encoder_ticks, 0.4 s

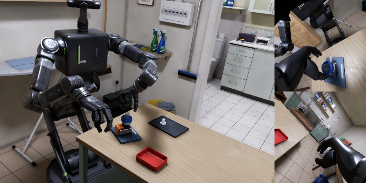R joints 45 31 -16 93 34 -63 -4, 648 -281 1023, 45 -4 -89, 85 31 42, 22, tips 15 28 124, 24 65 125, 6 65 125, -10 40 66, -21 39 60. L joints 84 4 -79 52 113 -107 -109, 465 -1 965, 0 -2 -100, 95 30 0, 70, tips 15 -4 125, 24 -89 126, 6 -89 125, -10 -40 66, -22 -39 60. Torso joints 309. Base. Camera 1329 -766 1541, -67 63 -39, 66 75 9
2555,2396,1871,3102,2432,1328,2001,22,15,28,124,24,65,125,6,65,125,-10,40,66,-21,39,60,3004,2099,1147,2645,3331,832,803,70,15,-4,125,24,-89,126,6,-89,125,-10,-40,66,-22,-39,60,309,0,0,2048

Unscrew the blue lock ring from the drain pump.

2555,2395,1871,3103,2432,1327,2001,22,15,28,124,24,65,125,6,65,125,-10,40,67,-20,39,60,3023,2058,1087,2584,3344,800,692,70,15,-4,125,24,-89,126,6,-90,125,-10,-40,66,-22,-39,60,309,0,0,2048
